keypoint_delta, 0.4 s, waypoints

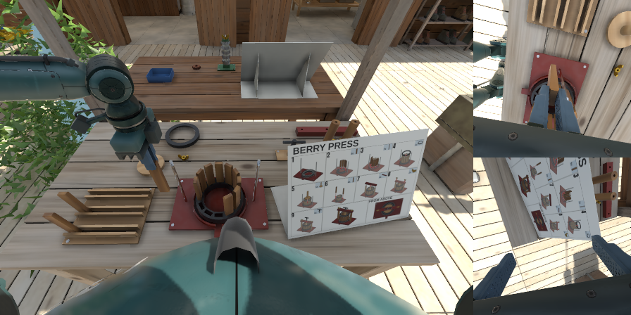R 459 235 230, -1 94 35, -7 -35 93, 110. L -205 362 303, -1 100 0, 0 0 100, 11. Base. Head 0 49. Camera 628, 0 75 66, 100 0 0

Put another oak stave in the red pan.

R500500500 L631473475501500488501500510 B500500500
